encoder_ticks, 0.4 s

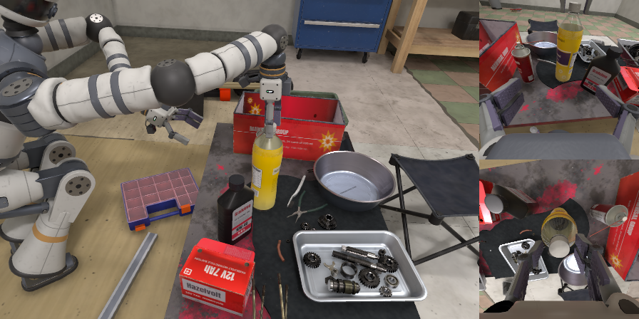R joints 154 44 79 49 -85 -95 56, 628 -420 508, 4 -6 -100, 79 62 0, 56. L joints 145 -2 61 104 9 45 -67, 510 -214 427, 54 -72 -44, -77 -63 9, 120. Torso joints 18. Camera 71 -919 955, 53 59 -61, 76 -65 3
3797,2546,2945,2607,1084,964,2690,56,3695,2024,2745,3236,2148,2563,1280,120,18

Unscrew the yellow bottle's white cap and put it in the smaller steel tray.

3795,2544,2944,2604,1085,964,2689,19,3595,2037,2781,3114,1910,2459,1274,120,20
